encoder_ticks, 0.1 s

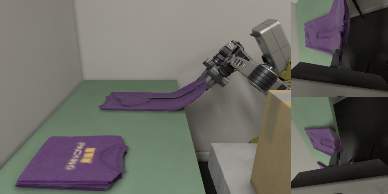R joints 140 54 -109 127 -88 74 -22, 422 -171 929, 62 9 -78, -78 -6 -62, 7. L joints 127 25 -94 115 -92 71 -9, 420 -13 928, 58 -26 -77, -76 17 -63, 6. Torso joints 173. Base. Camera 643 1213 1371, 9 -92 -38, -100 -9 -2
3646,2662,813,3494,1049,2891,1796,7,3496,2328,975,3359,1001,2859,1941,6,173,0,0,2048

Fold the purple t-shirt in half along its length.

3680,2650,823,3466,1114,2919,1769,7,3514,2325,1001,3336,1055,2885,1916,7,174,0,0,2048
